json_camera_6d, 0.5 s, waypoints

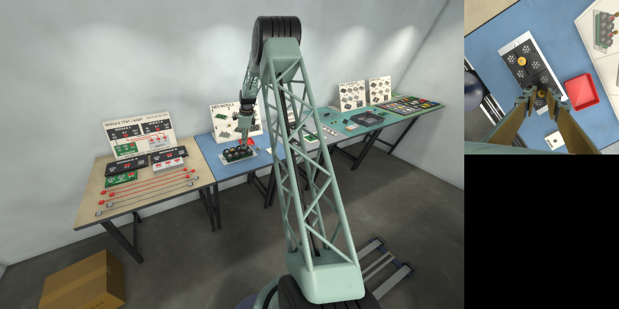R 88 -70 1155, 0 78 62, 25 -60 76, 29. Camera 1594, 0 -79 -62
{"arm": {"position": [0.088, -0.070, 1.155], "rotation": [-0.969, -0.153, 0.192, 0.246, -0.602, 0.760], "gripper": 0.029}}

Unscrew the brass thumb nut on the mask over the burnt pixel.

{"arm": {"position": [0.088, -0.070, 1.155], "rotation": [-0.490, -0.540, 0.684, 0.872, -0.306, 0.383], "gripper": 0.029}}
